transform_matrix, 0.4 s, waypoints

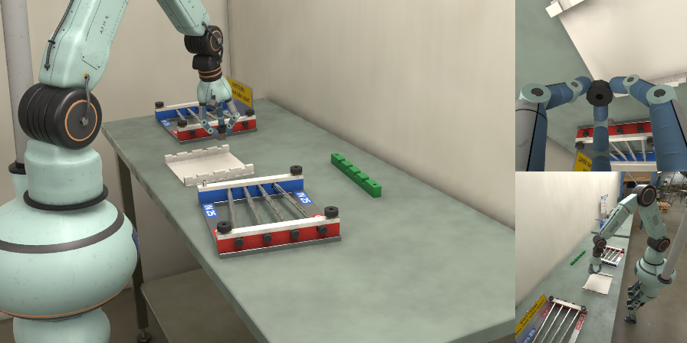R 430 275 111, 17 13 -98, -60 80 0, 23, tips 0 -21 146, 17 9 146, -17 9 146. Base. Camera -149 -1251 623, 38 85 -37, 91 -42 -4
matrix: -0.785 -0.595 0.174 0.430 -0.582 0.804 0.125 0.275 -0.214 -0.003 -0.977 0.111; gripper: 0.023; thumb: 0.000 -0.021 0.146; index: 0.017 0.009 0.146; middle: -0.017 0.009 0.146
base: 0.000 0.000 0.000

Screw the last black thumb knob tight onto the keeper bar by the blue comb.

matrix: -0.426 -0.894 0.140 0.362 -0.895 0.439 0.078 0.172 -0.131 -0.093 -0.987 0.123; gripper: 0.009; thumb: 0.000 -0.013 0.142; index: 0.004 0.002 0.139; middle: -0.006 0.003 0.140
